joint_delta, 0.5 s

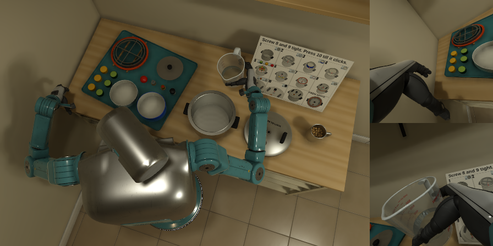R joints -13 36 36 117 67 -47 42, 456 -434 216, 60 62 -51, 77 -62 15, 96, tips 14 -17 121, 22 108 123, 4 100 126. L joints 18 47 3 133 39 -103 35, 418 349 202, 0 1 -100, -99 -17 0, 96, tips 15 12 123, 21 -106 124, 4 -106 125. Torso joints 369. Base. Camera -137 -198 1395, 30 1 -95, -11 -99 -5

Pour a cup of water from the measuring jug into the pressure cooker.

R436322585631285541587495t499526504i498467506m501478499 L499500501500500501500500 B500500500
